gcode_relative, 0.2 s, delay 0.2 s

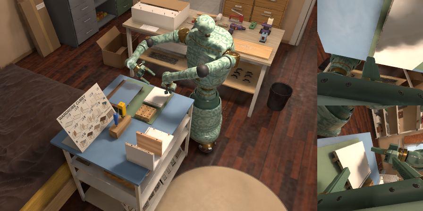R 491 -215 152, -32 84 -44, -14 42 90, 110. L 432 -45 83, -32 -12 -94, 34 -94 0, 0. Base. Camera 1665 1148 1562, -49 -53 -69, -73 68 0

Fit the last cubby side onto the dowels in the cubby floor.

G4 P0
